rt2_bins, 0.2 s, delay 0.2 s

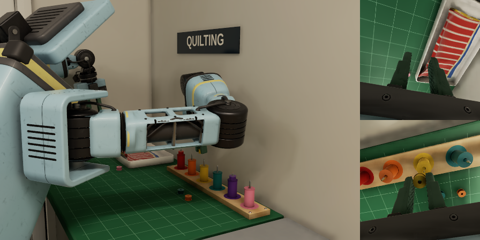R 574 -335 121, 11 -8 -99, -60 -80 0, 20. L 672 149 196, 15 -9 -98, 83 -54 17, 28. Base. Camera -527 -767 418, 90 41 -17, 42 -91 0

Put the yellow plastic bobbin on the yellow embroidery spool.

0 129 128 127 128 128 128 220 128 128 128 128 128 128 191 128 128 128
